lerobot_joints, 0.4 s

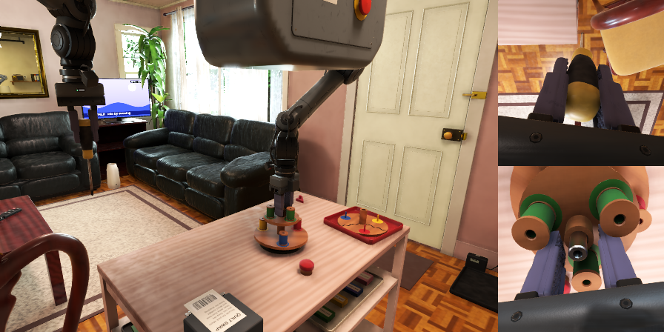R joints 53 60 -111 113 -43 -36 -49, 241 -291 924, 0 0 -100, -1 -100 0, 35. L joints 109 43 -118 116 -70 5 149, 430 219 1203, 0 0 -100, 21 98 1, 27. Torso joints 747. Base. Camera -352 436 1330, 70 -67 -27, -69 -72 1
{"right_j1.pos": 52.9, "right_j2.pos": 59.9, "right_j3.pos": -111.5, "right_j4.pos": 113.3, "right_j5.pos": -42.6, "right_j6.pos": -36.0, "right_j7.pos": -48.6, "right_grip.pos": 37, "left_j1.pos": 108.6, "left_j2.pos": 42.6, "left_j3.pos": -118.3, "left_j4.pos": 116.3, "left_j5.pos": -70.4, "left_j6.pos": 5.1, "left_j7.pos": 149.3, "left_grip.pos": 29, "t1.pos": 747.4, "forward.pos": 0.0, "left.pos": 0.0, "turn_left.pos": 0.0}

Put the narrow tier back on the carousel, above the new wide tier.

{"right_j1.pos": 54.5, "right_j2.pos": 61.7, "right_j3.pos": -110.5, "right_j4.pos": 116.8, "right_j5.pos": -46.1, "right_j6.pos": -36.3, "right_j7.pos": -46.3, "right_grip.pos": 37, "left_j1.pos": 108.6, "left_j2.pos": 42.6, "left_j3.pos": -118.3, "left_j4.pos": 116.3, "left_j5.pos": -70.4, "left_j6.pos": 5.2, "left_j7.pos": 149.3, "left_grip.pos": 19, "t1.pos": 747.6, "forward.pos": -0.1, "left.pos": -0.2, "turn_left.pos": 0.0}
